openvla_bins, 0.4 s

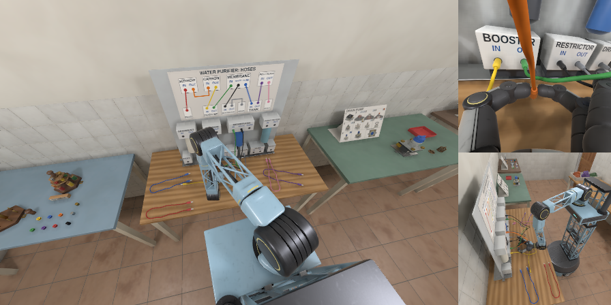R -91 113 1258, 5 -63 78, 100 -3 -9, 8, tips 0 -17 157, 30 109 169, 0 13 159, -30 108 170. Base. Head -16 50. Camera 1891, 0 -64 -77

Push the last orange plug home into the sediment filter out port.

126 142 109 128 128 128 0 128 128 128 128 123 131 128 128 128 128 124 130 128 128 128 128 128
